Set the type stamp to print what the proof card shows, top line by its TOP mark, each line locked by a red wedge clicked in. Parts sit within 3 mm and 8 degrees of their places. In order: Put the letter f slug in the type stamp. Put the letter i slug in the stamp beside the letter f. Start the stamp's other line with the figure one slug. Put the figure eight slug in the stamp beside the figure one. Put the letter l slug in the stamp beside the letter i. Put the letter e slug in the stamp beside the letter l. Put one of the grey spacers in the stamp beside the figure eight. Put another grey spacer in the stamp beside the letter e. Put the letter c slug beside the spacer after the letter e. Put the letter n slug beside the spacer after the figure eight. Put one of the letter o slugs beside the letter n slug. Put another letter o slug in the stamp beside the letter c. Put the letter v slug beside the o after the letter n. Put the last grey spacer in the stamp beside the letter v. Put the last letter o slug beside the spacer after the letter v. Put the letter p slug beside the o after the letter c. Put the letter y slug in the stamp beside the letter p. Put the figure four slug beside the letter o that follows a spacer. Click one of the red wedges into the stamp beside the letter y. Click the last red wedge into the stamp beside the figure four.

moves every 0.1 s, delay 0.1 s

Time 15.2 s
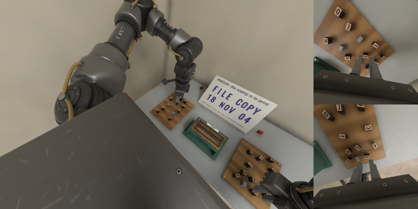C554 R586624242500600500561500421021e627525210 L526627352501600502526498597021e478528375

R502507499500508500500 L499503500
L500501500499499500500
hold
R500500500
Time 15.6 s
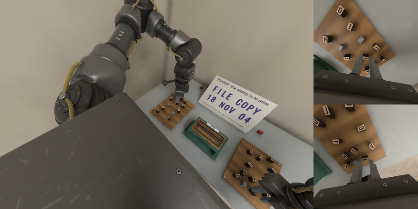C554 R587628242500600500549500413021e628527209 L526628352500600500520500598021e478529375

hold
hold
R500504500
R500508500
R500512500
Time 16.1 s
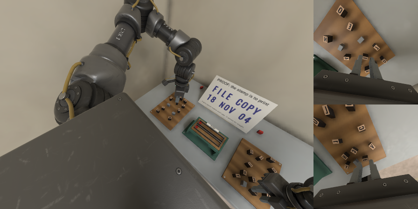C554 R587629242500600500549500413021e628528210 L526628352500600500520500598021e478529376

R500512500
R499511499
R500508500
hold
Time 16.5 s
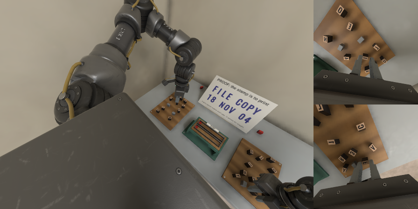C554 R587633242500600500549500413021e629532211 L526628352500600500520500598021e478529376

hold
R500500500
hold
hold
R500500500500500500479
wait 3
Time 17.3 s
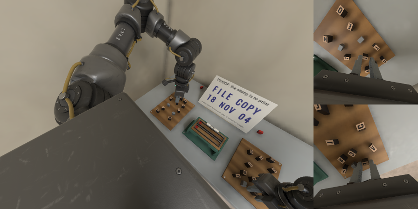C554 R587635242500600500549500413017e629533211 L526628352500600500520500598021e478529376

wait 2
R500498500
R500495500
R500487500
R499477500
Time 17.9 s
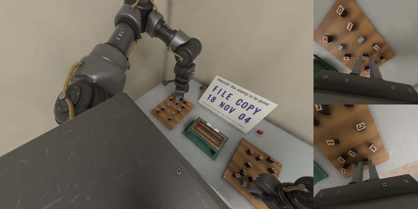C554 R587634242500600500549500413017e629533211 L526628352500600500520500598021e478529376

R496467508500503500500
R490462521499510500500e483461513
R484462536499519500500e477460527 L499500500
R480468546499528500500e474468535
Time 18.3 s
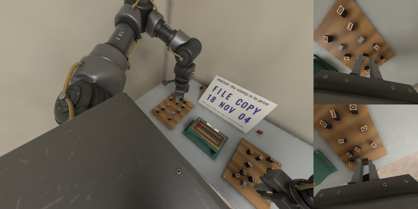C554 R585622245500600500544500410017e625522212 L526628352500600500520500598021e478529376

R478474551500535500500e473478538
R478480552500539500500e472485540
R477484553501541500500e472490540
R477488553501542500500e473496539
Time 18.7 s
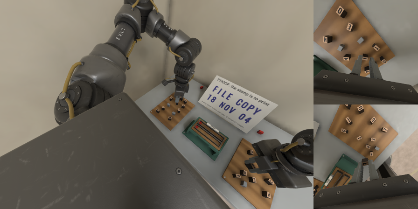C554 R577611264500600499501499400017e615511226 L526628352500600500520500598021e478529375

R479492548501541500500e475501535
R483497541500538500500e479504531
R487501531500531500500
R491503522501523500500
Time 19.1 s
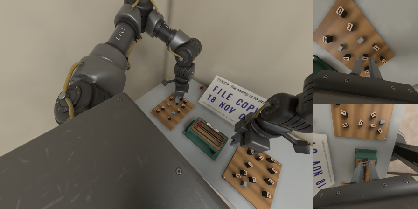C554 R570607282500600500453500412017e605511241 L526628352500600500520500598021e478529375

R494504513501514500500
R497503507501508500500
R499502503
R500501502500501500500
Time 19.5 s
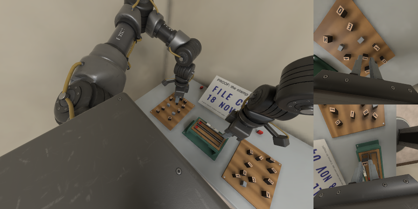C554 R566609290500600500429500430017e601514247 L526629352500600500520500598021e478530376

hold
hold
hold
hold
R499506499 L500504499501499500505
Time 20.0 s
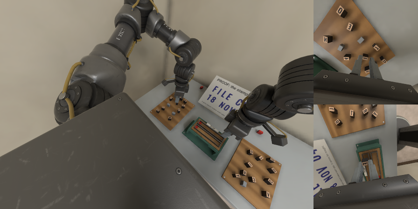C554 R566609291500600500428500430017e601514247 L526629352500600500520500598021e478530376

R498512499 L501508499
R499515499 L501511500
R500514500 L501512501
R500512500 L500511500
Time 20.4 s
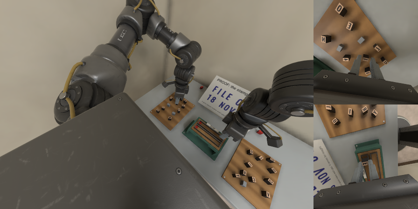C554 R566613291500600500428500430017e601517248 L526631352500600501519499598026e479531376

R500509500 L499508500
R501505499 L499504500
R501504498 L500501500
hold
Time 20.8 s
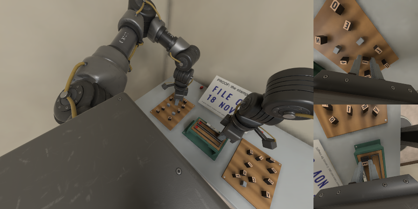C554 R566617291500600500428500430017e602520249 L526635352500600501519499598026e480534376

R501500499
hold
hold
R500500500
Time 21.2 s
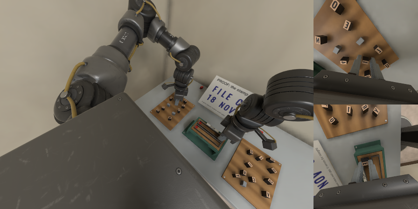C554 R566617290500600500428500430017e602520249 L526635352500600501519499598026e480534376

hold
hold
R500500500500500500510 L500500500500500500474
R500500500500500500504
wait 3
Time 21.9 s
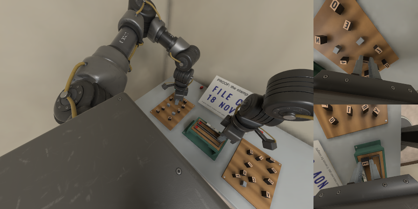C554 R566617290500600500428500430021e602520249 L526635352500600501519499598017e480534376

hold
R500499500 L500498500
R500497500 L500495500
R500492500 L500487499
R500486499 L500476499e496481496
R506485495500497500500 L505466491500501501500
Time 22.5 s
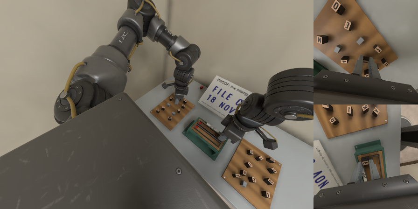C554 R566616290500600500428500430021e602519249 L526632352500600501519499598017e479533376

R516492487500493500500e510490483 L515460477500504501500
R525501480500486500500 L525462463500507500500
R529508477500480500500 L531468454500511500500
R528511477500475500500 L533476450500513501500e545477473
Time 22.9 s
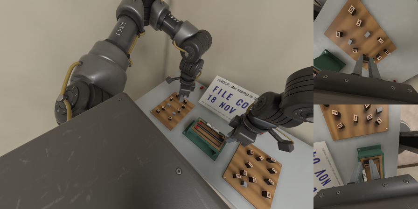C554 R572612286500600500435500424021e606515243 L531618344500600501524499597017e484521371

R527513478500471500500 L533480449499515501500e547480469
R526514479500470500500 L533484448499516500500e545484467
R526515479500470500500 L533487447499516499500e544489465
R526516479500470500500 L534491447500516500500e545491462
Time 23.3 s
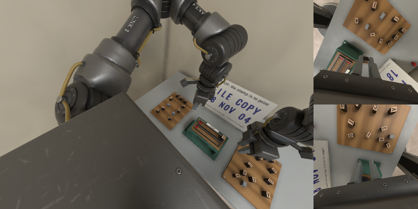C554 R582617278500600500468500405021e613517234 L544609324499600501542500591017e502513359

R525516480500470500500 L534494449500516500500e543495461
R522516482500470500500 L531498453500516500500e538498463
R518514486500472500500 L526501460499515499500e530501468
R513512489500477499500 L519504470499512500500
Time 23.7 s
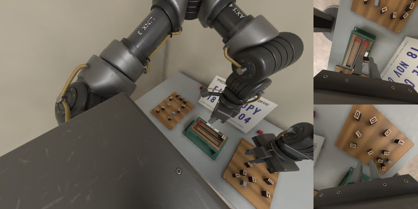C554 R591623271500600500504500400021e619521226 L556607306499600501559500581017e519511344

R509508493500484499500 L513505480500508500500
R505506496500490500500 L508505487500505499500
R503503498500494500500 L504504493500503499500
R501502499 L502503497
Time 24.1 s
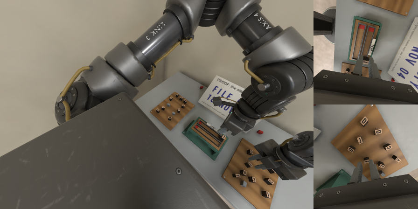C554 R596627266500600500532500405021e622523223 L563608295499600501570500571017e526512336

L500501499
R500500500 L500500499
hold
hold
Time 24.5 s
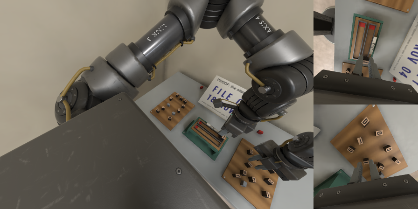C554 R597628266500600500535500406021e622523223 L564609293500600501572500570017e527513335

hold
R500500500
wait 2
R500504500501499500505 L500505500500501500500
R500508500 L499511499499501500500
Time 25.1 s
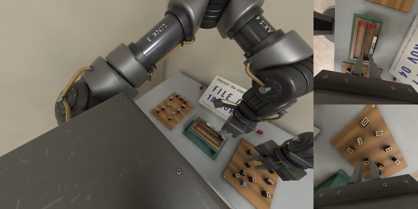C554 R597628266500600500535500406021e622523223 L564609293500600501572500570017e527513335

R500512500 L499515499
R500512500 L500514500
R500511500 L500512500
R500507500 L500509500
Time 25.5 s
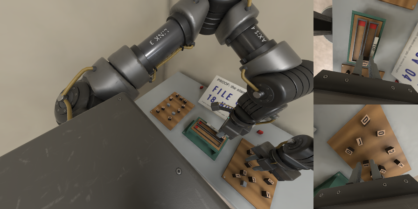C554 R597632266500600501536500407026e623527223 L564614293500600500572500569017e529516336

R500504500 L501506499
L501503498
hold
hold
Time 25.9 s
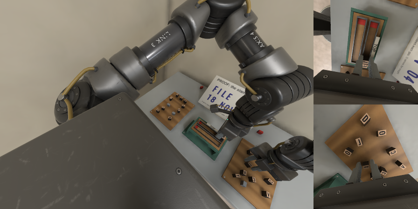C554 R597635266500600501536500407026e623528224 L564617292500600500572500569017e530519335

L500500500
hold
hold
R500500500500500501474 L500500500500500500510
L500500500500500500504
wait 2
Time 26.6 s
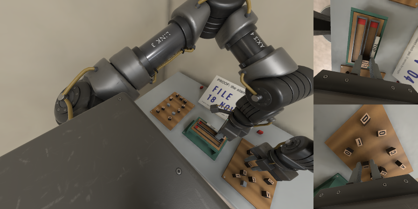C554 R597635266499600501536501407025e624529223 L564617292500600500572500569022e530519335

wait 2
R500499500 L500498500
R500497500 L500496500
R500492500 L500490501
R500485500e496485498 L499482503
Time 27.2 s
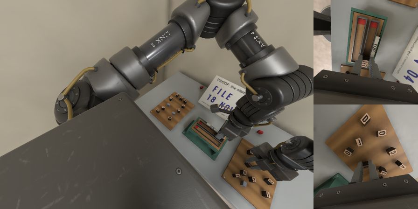C554 R597634266499600501536501407017e623528223 L564616292500600500572500569021e530518335

R498477500 L495481513500504500500
R496469501 L489486529500510500500e478485518
R491466504499495500500 L484495542500519500500
R485467509499488499500 L482501548500528500500
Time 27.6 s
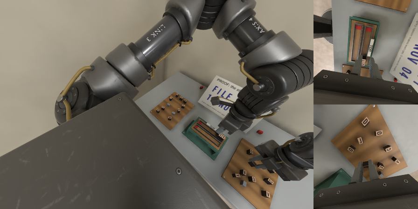C554 R596626266499600501536501407017e622521222 L562610298500600500576500565021e525513339

R478472512500477500500 L482506548500535500500
R473478514500466500500 L483509547500539500500
R471481515500457500500e480481519 L483510546500541500500e473501524
R469484516500452500500e477482521 L483512545500542500500e474502521
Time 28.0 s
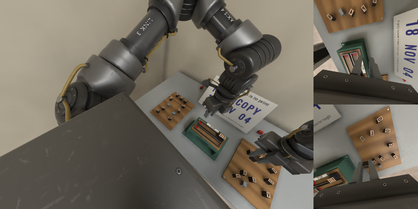C554 R589614270500600501561501421017e616512225 L556612317500600500597500525021e513513351

R468487516500449500500e477484521 L483513546500543500500
R467489517500448500500e477488522 L483515546501543500500
R468492517500448500500e477490523 L485516544501542499500e475517524
R469495516500449500500e477492522 L485518541500542499500e475525526
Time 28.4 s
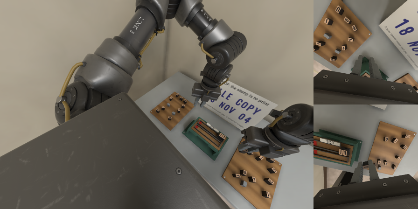C554 R576609277500600500598500478017e607506234 L549617335500600500595500468021e503514359

R471498515500450500500e478494520 L486519537500540500500e477527523
R475500513500454500500e480496518 L488518531500537500500
R481501510500463501500e485498514 L492515522501531500500e490514510
R487502506501472501500 L495511514501523500500e491514509
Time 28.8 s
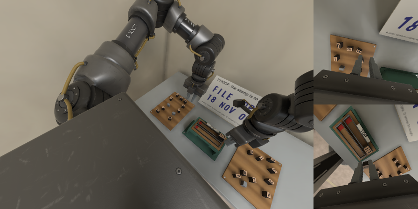C554 R566607282500600500592500538017e598503242 L544623348500600499569500427021e494523368

R492503503501482500500 L498508508500515500500e495513506
R496503502500491500500 L499505505500508500500e496508504
R498501501500496500500 L499502502e499503501
R499501500 L499501500
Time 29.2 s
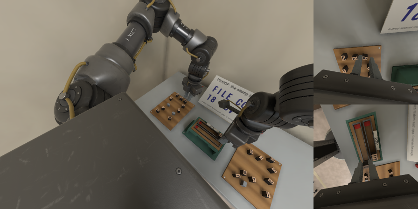C554 R560608285500600501573500569017e594503246 L542628354500600499544500410021e491528371

hold
L501500500
hold
L500500500
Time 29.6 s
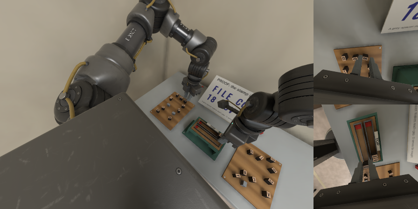C554 R560609285500600501572500569017e594503246 L542628355500600500543500410021e491528371

hold
hold
hold
R500506500 L499504499
R500512501499500500500 L498508499
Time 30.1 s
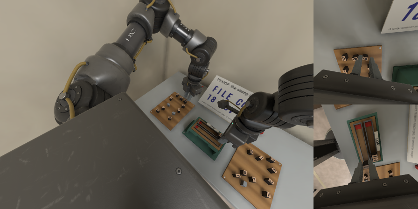C554 R560609285500600501572500569017e594503246 L542628355500600500543500410021e491528371

R499516501 L498512499
R500514501 L499512500
R500512500 L500510500
R500509500 L500507499
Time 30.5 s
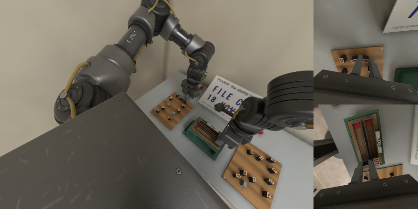C554 R560614285500600500572500569017e595507248 L541633354500600500543500410021e492531371

R500506499 L500504499
R501503498
R502501498
hold
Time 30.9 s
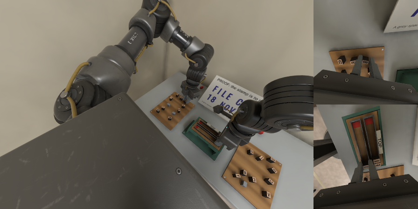C554 R560617285500600500572500569017e595509249 L541634354500600500543500410021e492532372

hold
hold
R500500500500500500510 L500499500500501500479
R500500500500500500504
L500500500
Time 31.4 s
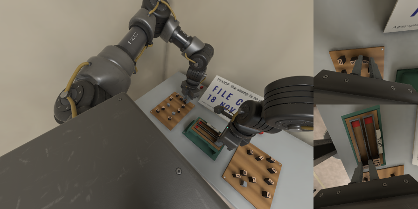C554 R561617285500600500572500569018e596509249 L541634354500600500543500410017e492532372

hold
hold
hold
L500499500
R500497499 L500497500
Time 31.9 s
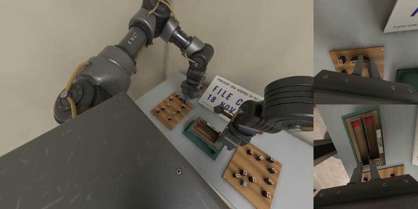C554 R561617285500600500572500569021e596509249 L541634354500600500543500409017e492532372

R500494499 L500492500
R501487499 L500481499
R505482498 L501470496500498500500
R519486495500501500500 L505463482500492500500
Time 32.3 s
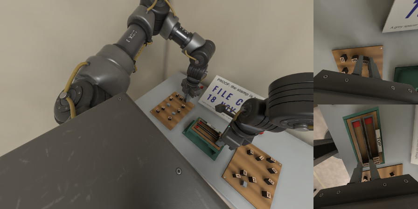C554 R561613285500600500572500569021e595508248 L541629354500600500543500410017e491530371

R534496492500503500500 L508461466500483500500e509472487
R544506490500505500500 L513465452500472500500
R546511489500506500500 L515471445500463501500
R544513490500507500500e522509480 L515479442500456501500
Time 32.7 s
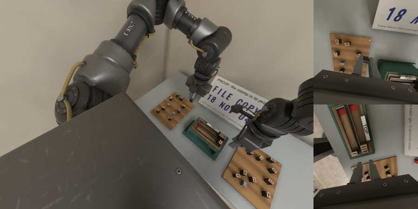C554 R574613282500600500575500566021e602506241 L545615340501600500567500425017e494520367

R542513490500508500500e520509481 L515482442500453500500
R541514490500509499500 L514486441499451500500
R541516490500508499500 L514488440499450500500
R541517491500508500500e524523481 L515493440499450500500e538495466
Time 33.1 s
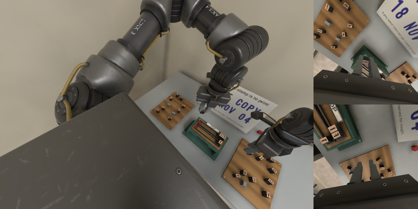C554 R591618277500600500582500557021e611511233 L551608317500600500598500481017e508516357

R539518491500508500500e524526480 L515496443500450500500
R533516492501508500500e521526482 L513500450500454500500
R526513494500507499500e516522486 L510502459499459500500
R519510497500506499500 L506504471499468500500
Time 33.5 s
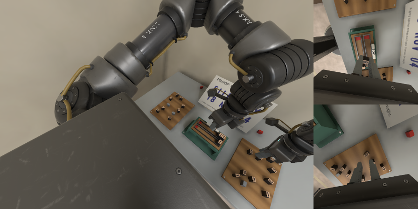C554 R606625274499600500588501548021e619520226 L556607295500600501589500545017e522514343

R512508498 L504505482499477500500
R506505499500502500500 L502505490500487500500
R503502500 L501503494500494499500
R502501500 L501502497500498499500
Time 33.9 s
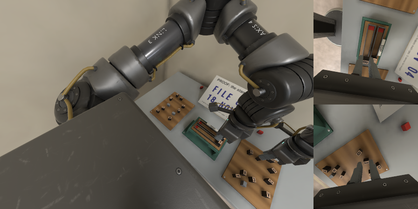C554 R611628273500600500590500544021e623525222 L558608288500600500574500568017e528517337

hold
hold
hold
hold
R499504500500500499505 L500505500
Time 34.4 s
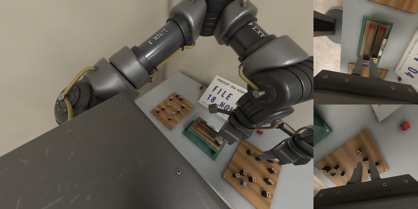C554 R611628273500600500590500543021e623525222 L558609287500600500572500569017e529518337

R499508500 L501511501500499501500
R499512500 L501515501
R500512500 L501514500
R500511499 L500512500
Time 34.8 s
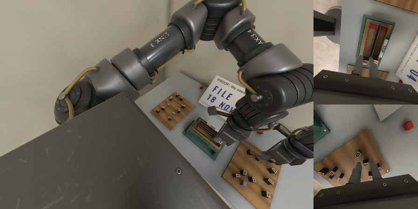C554 R611632273500600500590500543026e623527223 L558613288499600500572501570017e530520337

R500508499 L500510500
L500506499
L502503498
R500500500
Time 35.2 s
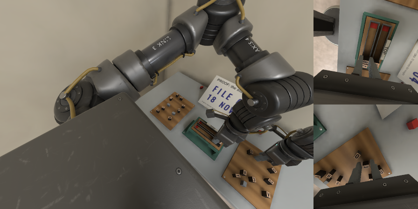C554 R611634273500600500590500543026e623530224 L559617287499600500572500570017e531524337

hold
hold
hold
R499500500501500500474 L500500500500500500510
L500500500500500500504
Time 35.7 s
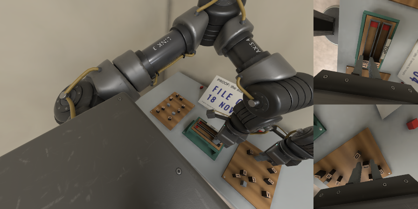C554 R611634273501600500590500543026e623530224 L559617287500600500572500570017e532524336

hold
hold
R500499501 L500499500
R500496500 L500496500
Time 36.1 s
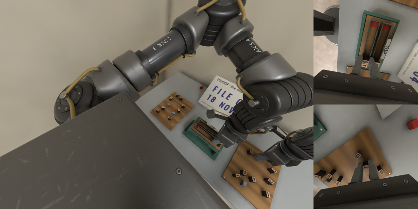C554 R611634273500600501590499543017e624530224 L559617287500600500572500570021e532524336

R500489500 L498488502
R500480499 L494479505
R494471502 L482478515500503500500
R484464507 L467486530500508500500e468485531
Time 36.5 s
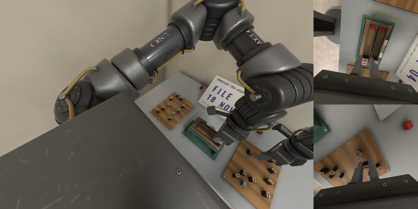C554 R611629273501600501590499543017e623527223 L557611288500600500572500569021e530521337

R473464513499499500500 L456496542500515500500e459491542
R464469517499497500500 L452503546500521500500
R459475519499495500500 L452508547500526500500
R457479519500493500500 L453511545500530501500
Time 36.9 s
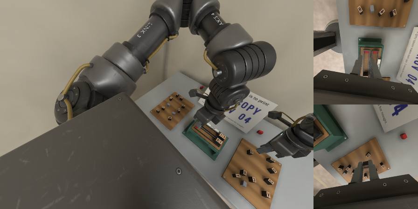C554 R600616278501600500589499546017e619518225 L541610304500600500586500551021e516517351

R456483519500492501500e476485526 L455513544500531501500
R454485520500490501500 L454516544500532501500e445506532
R454489520500490500500 L454518543500533500500e443507527
R455492520500490500500 L456519541500532500500e442515526
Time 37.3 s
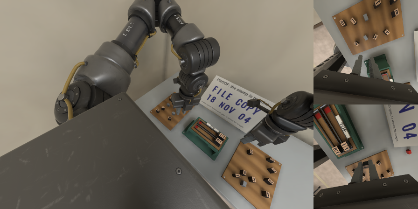C554 R582609286500600500583500556017e609511236 L522616322500600500599500510021e494522367

R459495518500490500500 L461520536500531500500e445524523
R466499515500491501500 L468521530501529500500
R474502511500493501500 L477518522501524500500
R483503507500495500500 L486514514501517501500
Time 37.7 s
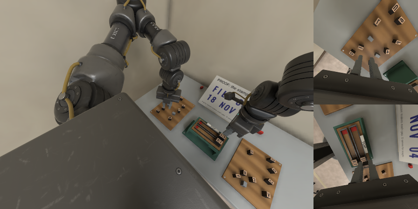C554 R567608293500600500575500566017e599509246 L508624336500600500595500469021e473529376

R489503504500496500500 L492510509500511501500
R494503503 L495506504500506500500
L498503503
R498501501 L499501501
